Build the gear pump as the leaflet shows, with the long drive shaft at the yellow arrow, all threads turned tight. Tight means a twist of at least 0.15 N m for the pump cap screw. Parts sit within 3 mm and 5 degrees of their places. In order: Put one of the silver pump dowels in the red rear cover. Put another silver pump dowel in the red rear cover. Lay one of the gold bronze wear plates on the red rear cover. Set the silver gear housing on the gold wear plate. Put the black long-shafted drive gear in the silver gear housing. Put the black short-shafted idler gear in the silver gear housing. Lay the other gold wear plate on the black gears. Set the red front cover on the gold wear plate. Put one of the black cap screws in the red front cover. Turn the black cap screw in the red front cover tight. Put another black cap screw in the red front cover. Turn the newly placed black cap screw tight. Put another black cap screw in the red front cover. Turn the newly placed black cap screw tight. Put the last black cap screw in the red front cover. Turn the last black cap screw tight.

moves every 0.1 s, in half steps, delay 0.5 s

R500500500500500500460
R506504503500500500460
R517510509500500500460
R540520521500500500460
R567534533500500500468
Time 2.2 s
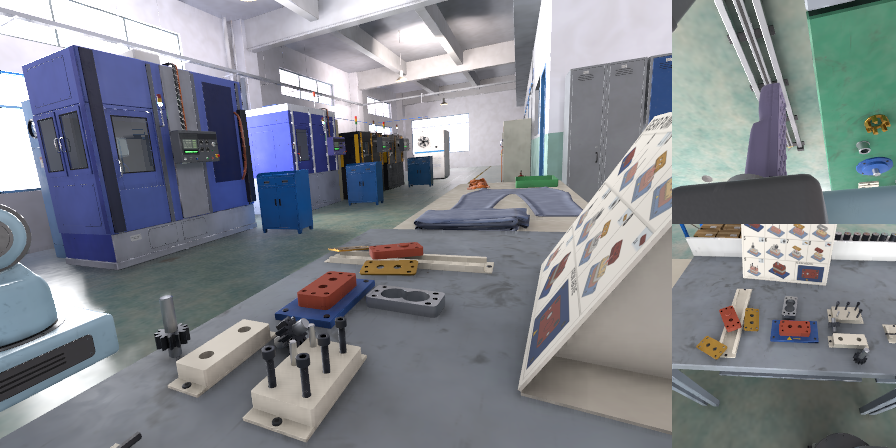C510 R395486295499600499588500452072e334428348

R586544543
R598550550
R601552553
R601552553
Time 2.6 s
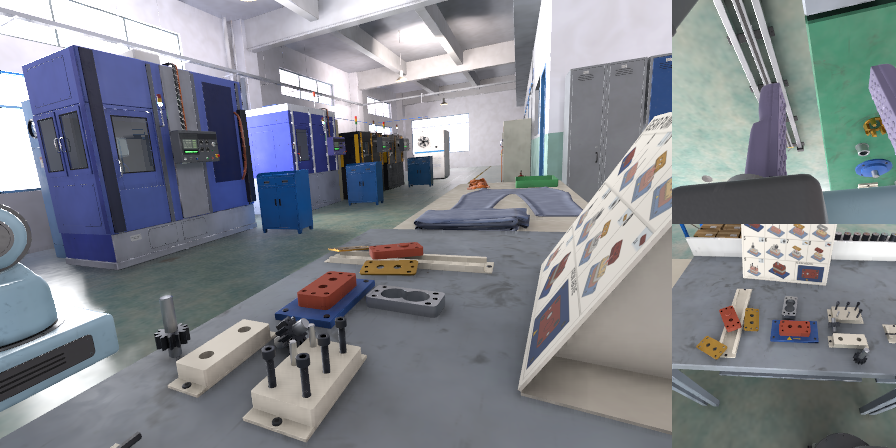C510 R399488298500600499588500452032e335428346

R598552550
R594550548e582516474
R591548547e585518479
R595548550e589528475
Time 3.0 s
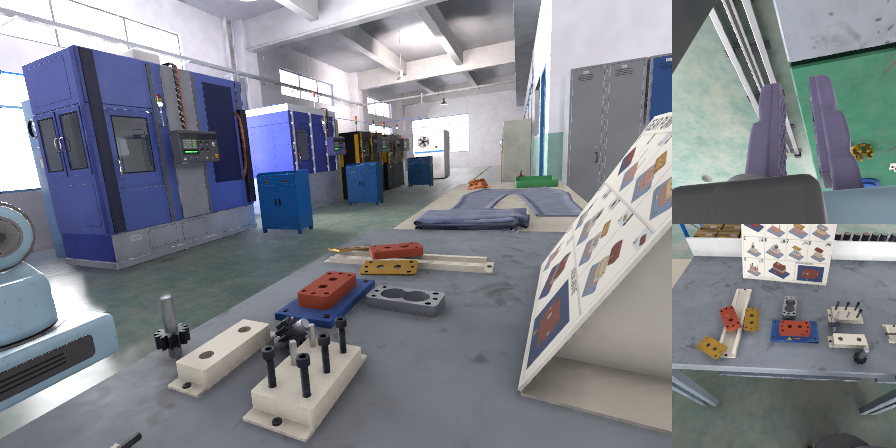C510 R419499308499600499588500452015e347430339

R599552549e595536473
R604556554500498500500
R606556557
R604554554
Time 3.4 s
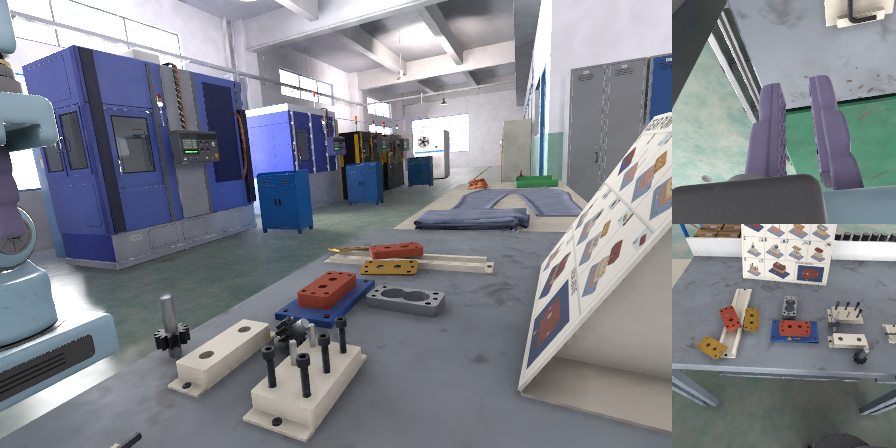C510 R440510318499600499588500452015e365434332

R600554551
R598556550
R591556547
R575554538
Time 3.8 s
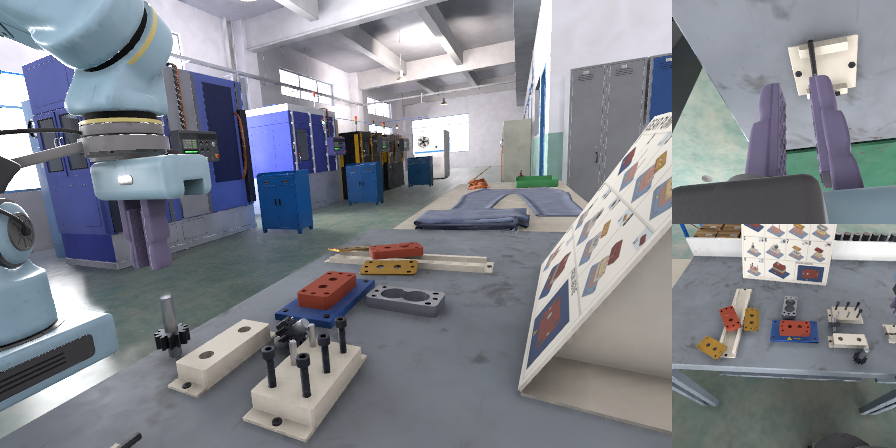C510 R463521330499600500588500453015e387444327

R551548524497500499500
R525532511
R509518504
R502506499
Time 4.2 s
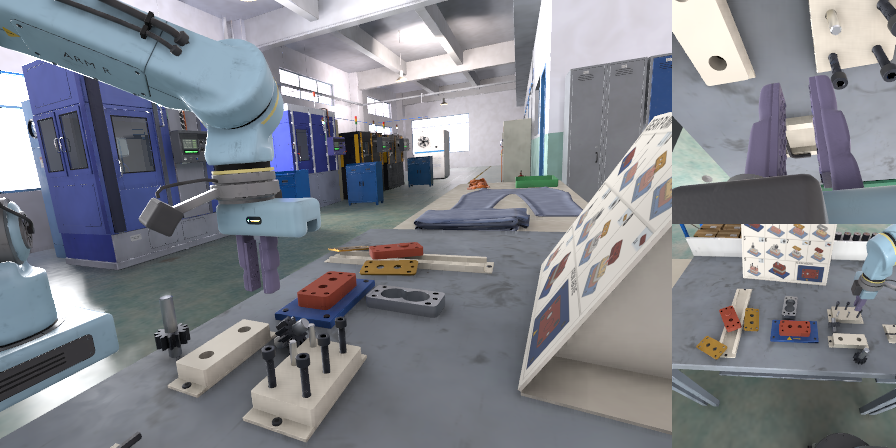C510 R484534341499600500588500453015e410456329

hold
R500500500
hold
hold
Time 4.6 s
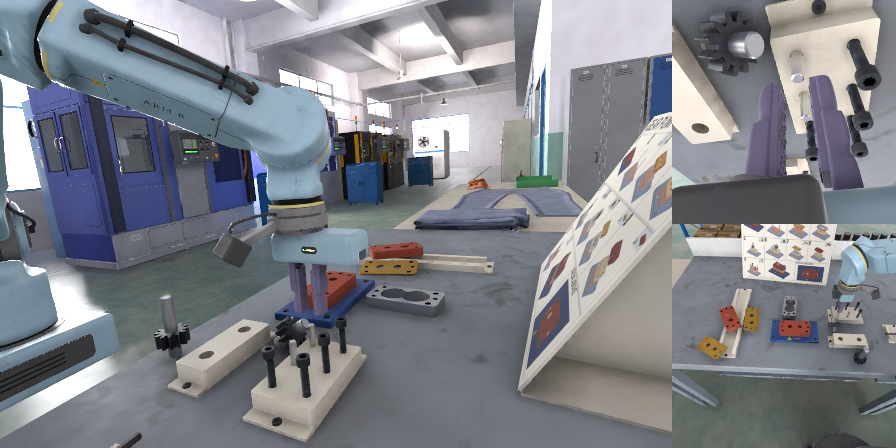C510 R492541344500600499588500453015e418462330

R499502498502500499500
R499508494
R498518492
R497524495
R497526499
R500522500
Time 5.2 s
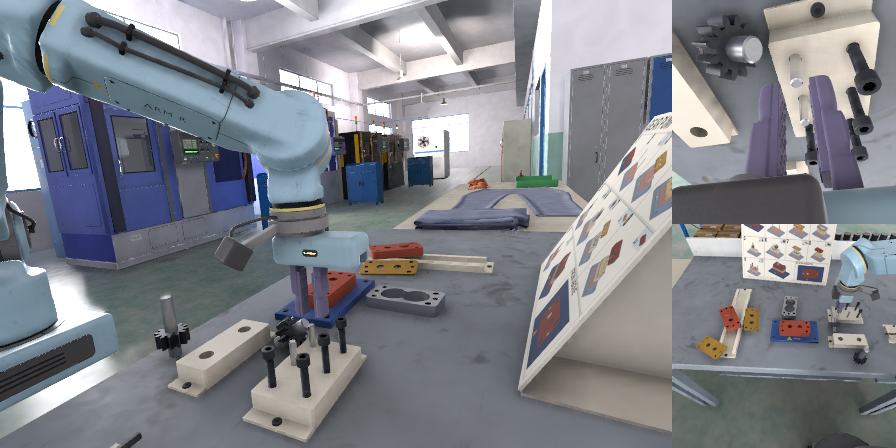C510 R492542344500600499588499453015e418463330

R502516499
R502508499
R502502499
R503500498
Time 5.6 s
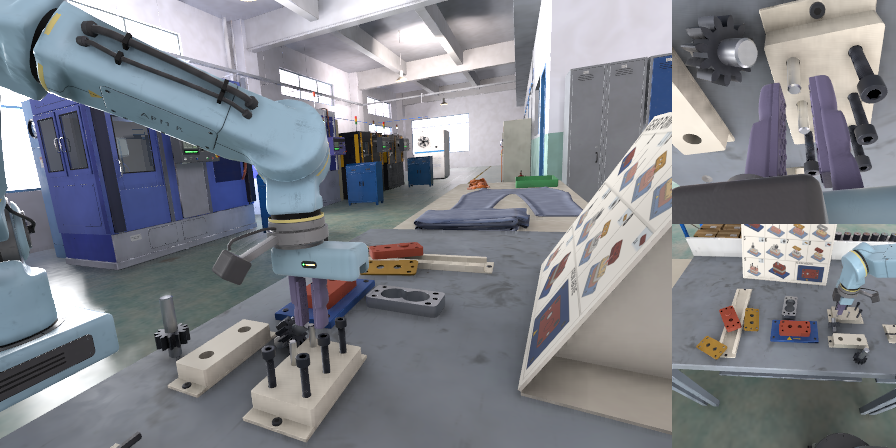C510 R491546343500600499588500453015e418465328

R503500498500500500485
hold
hold
hold
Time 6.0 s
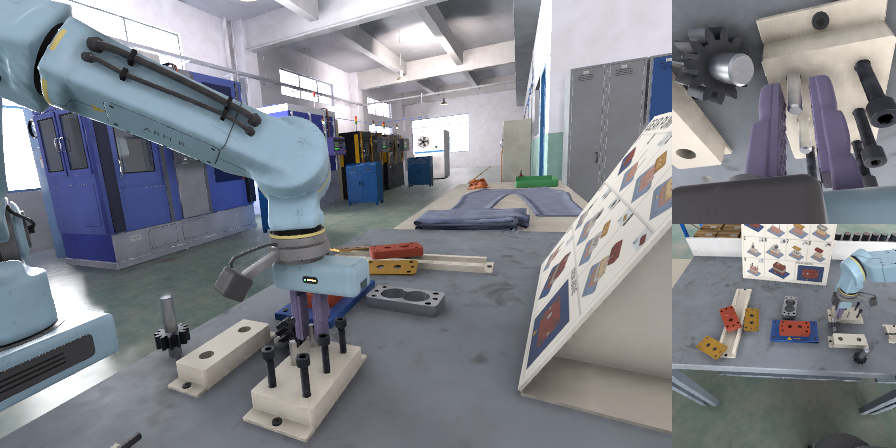C510 R492549343500600499588500453015e419466328

hold
hold
R500496500
R500490500
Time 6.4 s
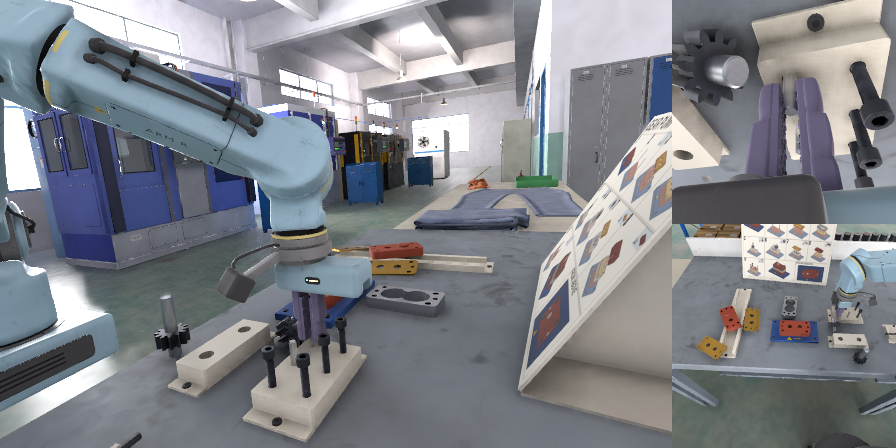C510 R492549342500600499588500453007e419467328

R500478500
R499466503
R500456516
R499452535
R498460565
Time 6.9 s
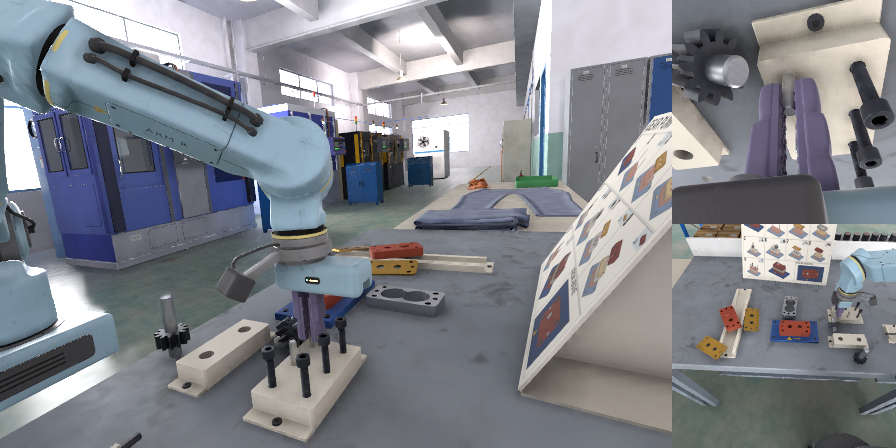C510 R492548342500600499588500453006e419466328

R497474587
R497490603
R496504610e524486546
R496514594e525494541
